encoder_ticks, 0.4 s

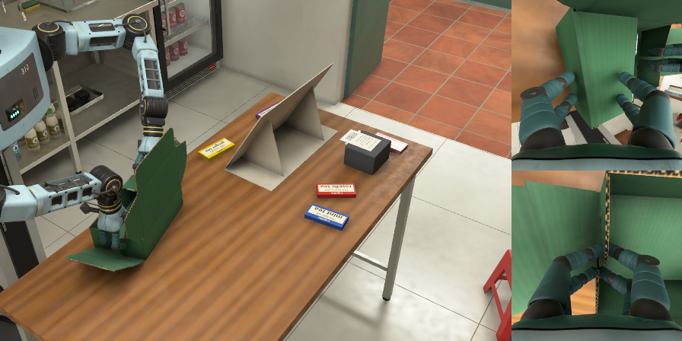R joints 73 42 -98 103 73 -74 -27, 436 -150 824, 1 1 -100, -1 100 1, 0, tips 18 3 125, 19 16 128, -19 7 125, -19 -6 123. L joints 80 55 -108 112 -87 35 -47, 430 86 863, 11 -58 -81, -14 -81 56, 59, tips 19 38 131, 19 -38 131, -19 -38 131, -19 38 131. Torso joints 714. Base. Camera 1140 -1170 1984, -23 76 -61, 96 29 0
2883,2530,932,3218,2879,1209,1741,0,18,3,125,19,16,128,-19,7,125,-19,-6,123,2957,2672,821,3320,1054,2449,1511,59,19,38,131,19,-38,131,-19,-38,131,-19,38,131,714,0,0,2048

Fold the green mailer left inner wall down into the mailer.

2880,2525,929,3206,2880,1210,1736,0,19,20,112,19,-2,121,-19,-8,116,-19,8,116,2964,2658,801,3312,1046,2431,1520,60,19,38,131,19,-38,131,-19,-39,131,-19,41,132,713,0,0,2048
